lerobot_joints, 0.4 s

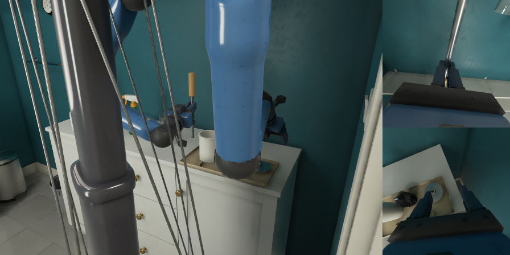R joints -38 4 98 -14 -65 -158, 519 66 184, 61 20 -76, 30 -95 -1, 70. L joints -53 -45 114 -100 -90 111, 298 291 288, 82 54 17, -55 83 0, 12. Torso joints 815. Base. Camera -231 -589 604, 48 80 -37, 85 -52 -2
{"right_j1.pos": -38.1, "right_j2.pos": 4.5, "right_j3.pos": 98.3, "right_j4.pos": -14.0, "right_j5.pos": -64.9, "right_j6.pos": -157.8, "right_grip.pos": 74, "left_j1.pos": -53.3, "left_j2.pos": -44.6, "left_j3.pos": 114.3, "left_j4.pos": -100.4, "left_j5.pos": -90.4, "left_j6.pos": 110.5, "left_grip.pos": 13, "t1.pos": 815.3, "forward.pos": 0.0, "left.pos": 0.0, "turn_left.pos": 0.0}

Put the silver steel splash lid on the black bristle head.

{"right_j1.pos": -42.3, "right_j2.pos": 12.8, "right_j3.pos": 78.4, "right_j4.pos": -14.4, "right_j5.pos": -51.2, "right_j6.pos": -157.7, "right_grip.pos": 47, "left_j1.pos": -53.6, "left_j2.pos": -44.5, "left_j3.pos": 114.1, "left_j4.pos": -100.4, "left_j5.pos": -90.7, "left_j6.pos": 110.4, "left_grip.pos": 0, "t1.pos": 815.3, "forward.pos": 0.0, "left.pos": 0.1, "turn_left.pos": 0.0}
